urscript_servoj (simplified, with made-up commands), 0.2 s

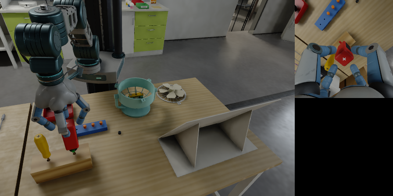R joints -23 12 35 59 0 87 -15, 672 147 231, 0 0 -100, 90 43 0, 60, tips 0 -39 157, 39 0 158, 0 39 158, -39 0 157. Torso joints 567. Base. Camera 1036 395 654, -78 -1 -62, -7 99 8
servoj([-0.3949, 0.2172, 0.6062, 1.0269, -0.0082, 1.5130, -0.2582])
rq_move(160)
set_thumb([0.000, -0.039, 0.157])
set_index([0.039, 0.000, 0.158])
set_middle([0.000, 0.039, 0.158])
set_ring([-0.039, 0.000, 0.157])
set_torso([0.567])
set_base([0.000, 0.000, 0.0000])

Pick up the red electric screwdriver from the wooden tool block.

servoj([-0.4214, 0.2569, 0.6159, 1.1154, -0.0137, 1.4132, -0.2650])
set_thumb([0.000, -0.039, 0.158])
set_middle([0.000, 0.040, 0.158])
set_ring([-0.039, 0.000, 0.158])
set_base([0.000, 0.000, -0.0002])
